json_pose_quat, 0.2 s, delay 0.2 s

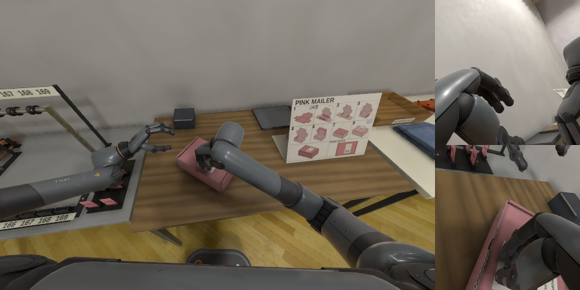R 447 59 875, -14 -4 -99, 64 76 -12, 9, tips 17 33 124, 25 59 125, 6 58 124, -14 60 121. L 498 201 973, 31 -84 -44, -46 27 -84, 47, tips 16 -15 124, 26 -78 125, 6 -79 124, -15 -78 121. Base. Head 2 49. Camera 126 3 1383, 65 2 -76, 3 -100 0
{"right": {"position": [0.447, 0.059, 0.875], "rotation": [0.060, -0.343, -0.937, 0.045], "gripper": 0.009, "thumb": [0.017, 0.033, 0.124], "index": [0.025, 0.059, 0.125], "middle": [0.006, 0.058, 0.124], "ring": [-0.014, 0.060, 0.121]}, "left": {"position": [0.498, 0.201, 0.973], "rotation": [0.001, -0.293, 0.797, -0.529], "gripper": 0.047, "thumb": [0.016, -0.015, 0.124], "index": [0.026, -0.078, 0.125], "middle": [0.006, -0.079, 0.124], "ring": [-0.015, -0.078, 0.121]}, "base": [0.000, 0.000, 0.000], "head": [0.032, 0.861]}

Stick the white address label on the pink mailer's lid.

{"right": {"position": [0.449, 0.046, 0.899], "rotation": [0.059, -0.351, -0.933, 0.046], "gripper": 0.024, "thumb": [0.017, 0.025, 0.124], "index": [0.026, 0.069, 0.125], "middle": [0.006, 0.074, 0.127], "ring": [-0.015, 0.069, 0.121]}, "left": {"position": [0.499, 0.201, 0.973], "thumb": [0.017, -0.015, 0.124]}}
